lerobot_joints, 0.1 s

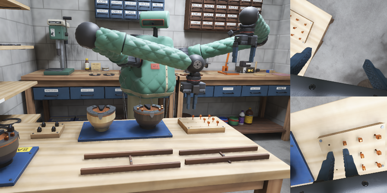R joints 108 41 -111 114 -82 76 -94, 701 -130 914, 0 -1 -100, 28 96 -1, 20. L joints 111 42 -92 104 -72 98 -117, 734 148 1141, 0 0 -100, 0 100 0, 110. Torso joints 571. Base. Camera 1479 -757 1198, -87 42 -24, 43 90 2
{"right_j1.pos": 108.4, "right_j2.pos": 40.9, "right_j3.pos": -111.5, "right_j4.pos": 114.0, "right_j5.pos": -81.8, "right_j6.pos": 76.3, "right_j7.pos": -94.1, "right_grip.pos": 18, "left_j1.pos": 111.4, "left_j2.pos": 41.5, "left_j3.pos": -91.9, "left_j4.pos": 104.0, "left_j5.pos": -71.9, "left_j6.pos": 97.8, "left_j7.pos": -116.5, "left_grip.pos": 100, "t1.pos": 570.5, "forward.pos": 0.0, "left.pos": 0.0, "turn_left.pos": 0.0}

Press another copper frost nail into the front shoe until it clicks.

{"right_j1.pos": 106.4, "right_j2.pos": 39.2, "right_j3.pos": -112.0, "right_j4.pos": 113.7, "right_j5.pos": -83.6, "right_j6.pos": 74.5, "right_j7.pos": -92.4, "right_grip.pos": 18, "left_j1.pos": 111.4, "left_j2.pos": 41.6, "left_j3.pos": -91.9, "left_j4.pos": 104.1, "left_j5.pos": -71.9, "left_j6.pos": 97.8, "left_j7.pos": -116.5, "left_grip.pos": 100, "t1.pos": 570.9, "forward.pos": 0.0, "left.pos": 0.1, "turn_left.pos": 0.0}
